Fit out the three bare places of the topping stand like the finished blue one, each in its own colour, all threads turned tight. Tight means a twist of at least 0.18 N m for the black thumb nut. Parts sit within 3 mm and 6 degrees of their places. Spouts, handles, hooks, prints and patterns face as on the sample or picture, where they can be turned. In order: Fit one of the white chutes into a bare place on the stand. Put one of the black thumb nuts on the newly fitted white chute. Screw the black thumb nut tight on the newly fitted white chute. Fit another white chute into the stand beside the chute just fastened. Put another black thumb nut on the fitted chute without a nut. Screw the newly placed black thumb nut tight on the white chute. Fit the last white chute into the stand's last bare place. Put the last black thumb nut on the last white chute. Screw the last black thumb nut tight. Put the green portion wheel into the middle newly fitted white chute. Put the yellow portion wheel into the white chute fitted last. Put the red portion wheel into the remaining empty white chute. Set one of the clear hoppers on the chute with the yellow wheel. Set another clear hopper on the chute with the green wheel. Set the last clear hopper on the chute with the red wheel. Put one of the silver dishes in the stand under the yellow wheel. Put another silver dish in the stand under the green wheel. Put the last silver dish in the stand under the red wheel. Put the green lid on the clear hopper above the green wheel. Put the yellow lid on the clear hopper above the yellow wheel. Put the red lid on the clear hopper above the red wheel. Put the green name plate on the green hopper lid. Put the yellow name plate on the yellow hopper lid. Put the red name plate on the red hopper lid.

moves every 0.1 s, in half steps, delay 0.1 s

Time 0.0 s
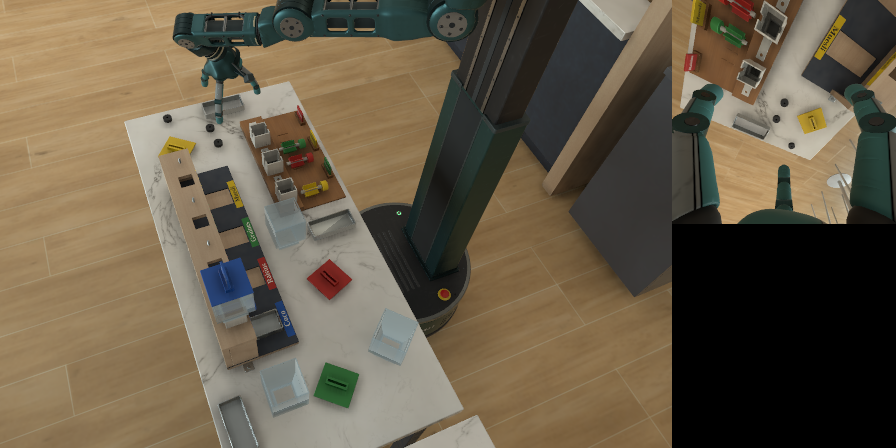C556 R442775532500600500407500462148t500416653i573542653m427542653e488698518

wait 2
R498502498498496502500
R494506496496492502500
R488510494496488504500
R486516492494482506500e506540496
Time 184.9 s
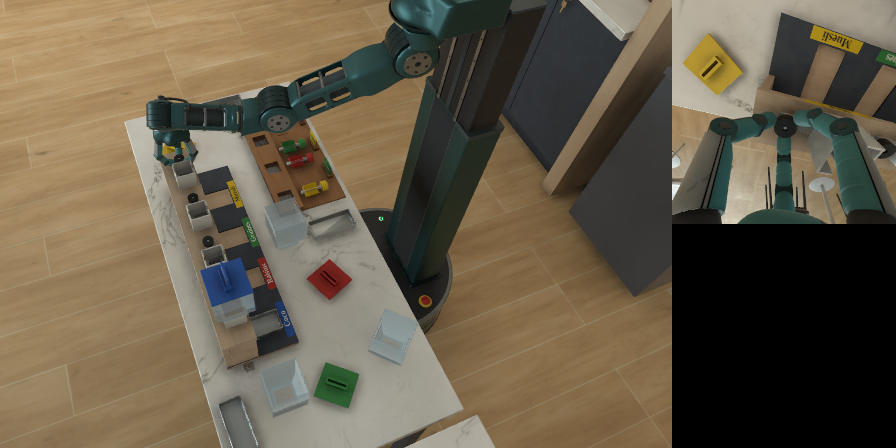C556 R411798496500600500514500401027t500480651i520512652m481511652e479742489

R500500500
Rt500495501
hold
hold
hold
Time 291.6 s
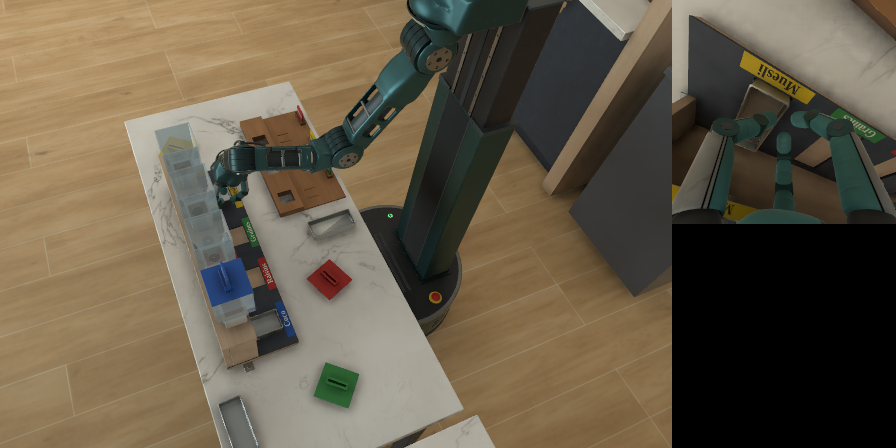C556 R442822482482598495539502408021t500481653i516509652m484509652e520775490

R508492502502488498500
R518480504506476496500
R530466506508462494500
R538458508510450490500
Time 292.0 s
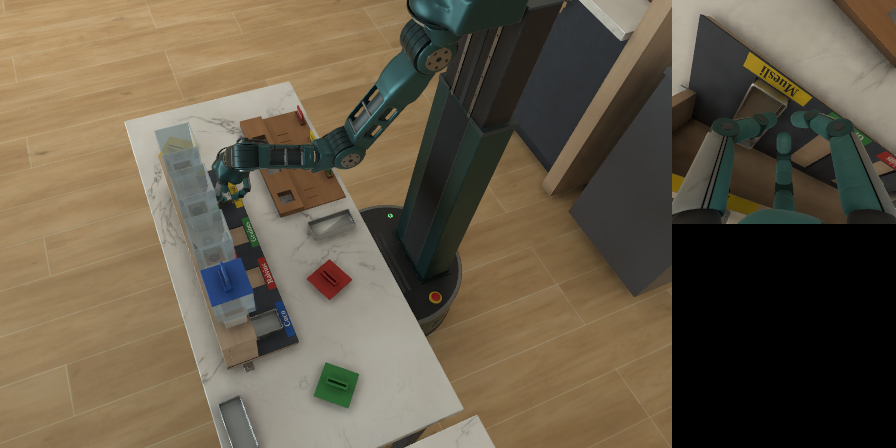C556 R445818483486599496553504415021t500481653i516509652m484509652e524777492

R542452510510444490500
R544450510508442488500
R544452510508442488500
R540456510508446488500
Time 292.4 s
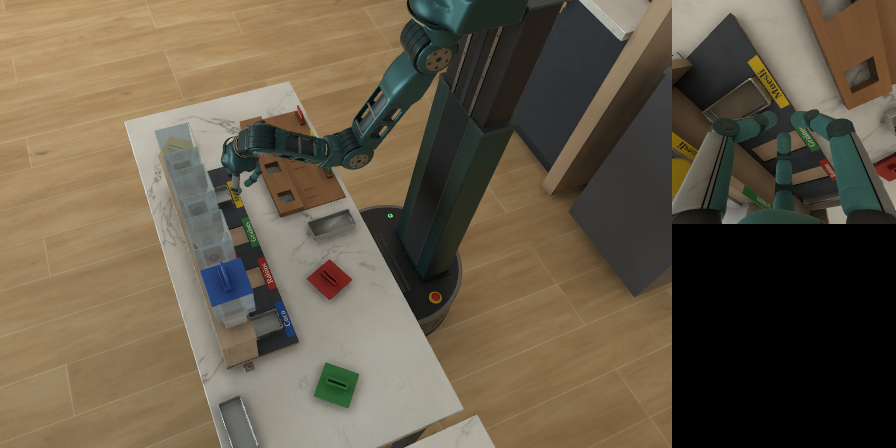C556 R456806486496600499586503449021t500481653i516509652m484509652e529780494

R532466508504458490500
R522476504502470492500
R512488502502484496500
hold
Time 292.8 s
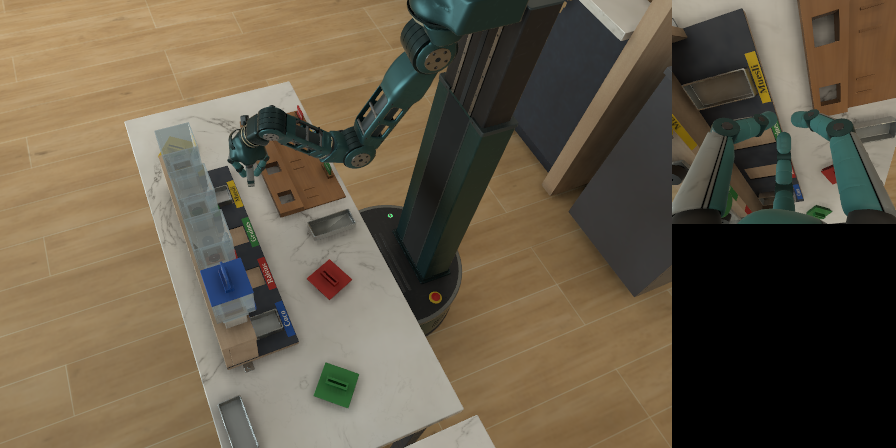C556 R460802487500600500594500466021t500481653i516509652m484509652e530781495

hold
R500500500
hold
B500500496
B500500489
B500500481
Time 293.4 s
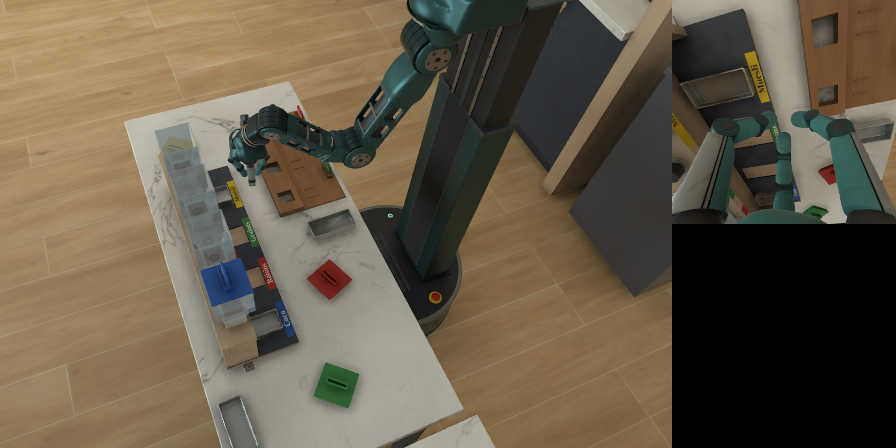C556 R460802487500600501594500465021t500481653i516509652m484509652e529781496

B500500474
R500500502 B500500466
B500500459
R500500502 B500500453
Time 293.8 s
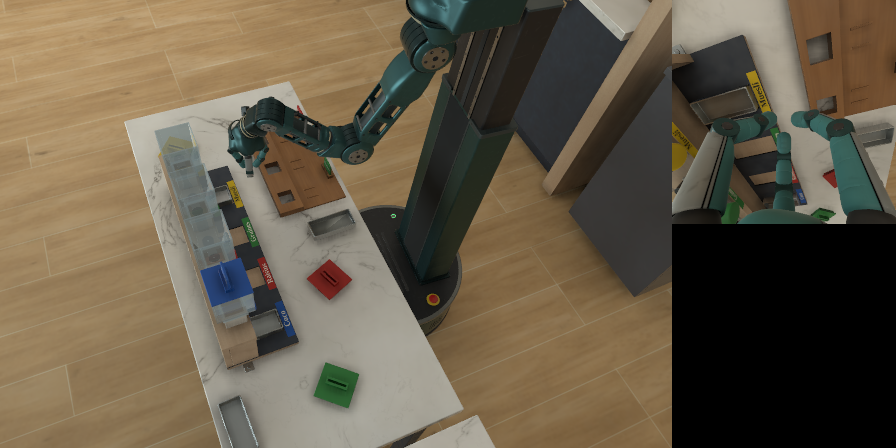C556 R458802498500600501591500458021t500481653i516509652m484509652e528781501

B500500447
B500500440
B500500435
R500500502 B500500431
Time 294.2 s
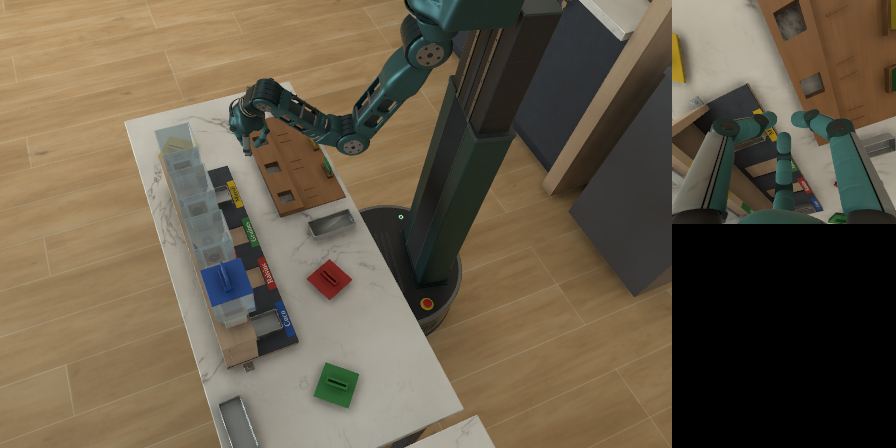C556 R457802518500600501582500443021t500481653i516509652m484509652e527781511

B500500426
B500500423
B500500420
B500500417
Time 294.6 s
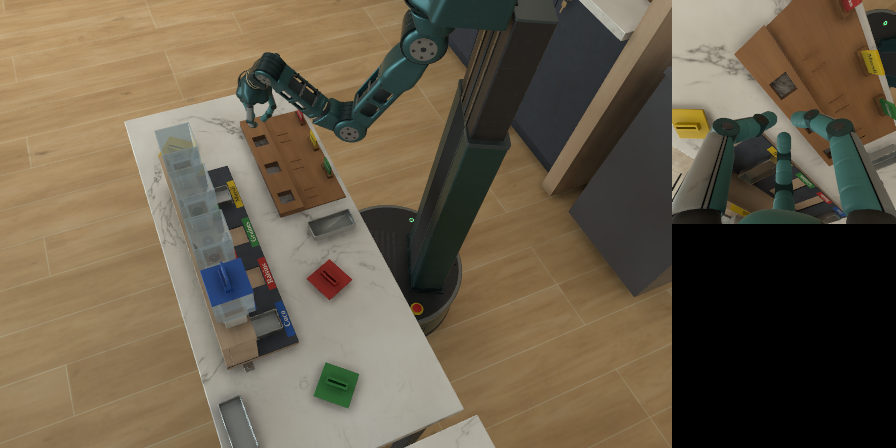C556 R463802550500600500566500425021t500481653i516509652m484509652e528781523

B500500415
B500500414
B500500415
B500500415
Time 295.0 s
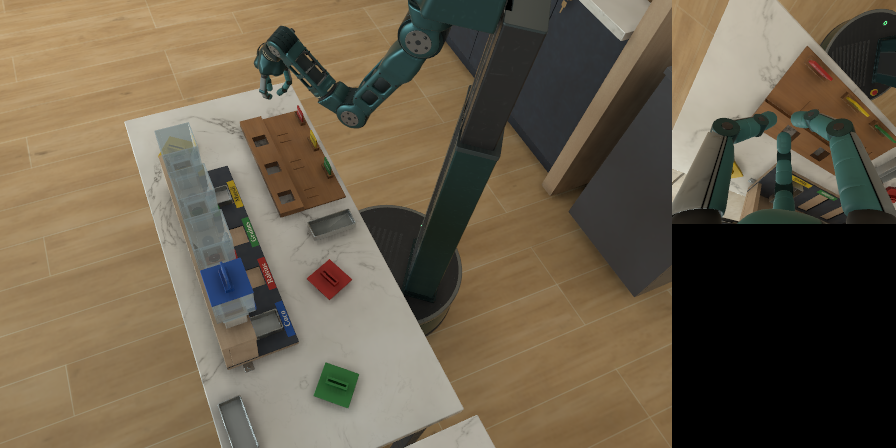C556 R476802578500600500545500411021t500481653i516509652m484509652e532781537

B500500416
B500500417
B500500420
B500500423
